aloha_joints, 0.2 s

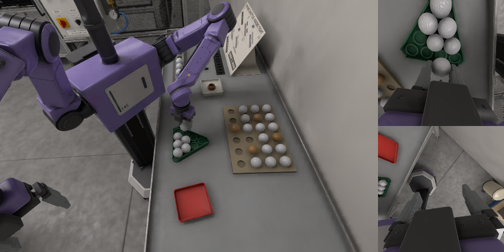R joints 166 -15 -45 96 52 -101 -14, 407 -421 1225, 0 0 -100, 0 -100 0, 94. L joints 126 36 60 135 -51 -78 33, 322 89 966, 0 0 -100, -97 -24 -1, 41. Torso joints 754. Base. Camera 704 -244 1623, -44 41 -80, 74 67 -7
[2.205, 0.626, 1.044, 2.357, -0.897, -1.356, 0.583, 0.44, 2.890, -0.261, -0.778, 1.680, 0.910, -1.768, -0.237, 1.00, 0.754, 0.000, 0.000, 0.000]

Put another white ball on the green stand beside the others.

[2.138, 0.602, 0.997, 2.346, -1.007, -1.297, 0.581, 0.02, 2.889, -0.260, -0.778, 1.678, 0.910, -1.768, -0.236, 1.00, 0.754, 0.000, 0.000, 0.000]
